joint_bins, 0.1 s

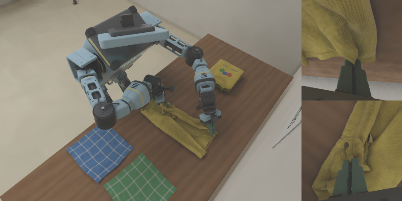R joints 128 28 -93 122 74 -71 53, 456 -11 872, 30 30 -90, 71 -70 0, 4. L joints 116 13 -88 58 -111 55 -151, 754 53 819, 53 -22 -82, 38 93 -1, 3. Torso joints 316. Base. Camera 879 -669 1903, -39 47 -79, 74 67 4

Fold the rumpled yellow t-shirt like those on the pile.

127 132 123 130 124 132 127 0 128 127 128 127 127 127 128 13 126 128 128 128
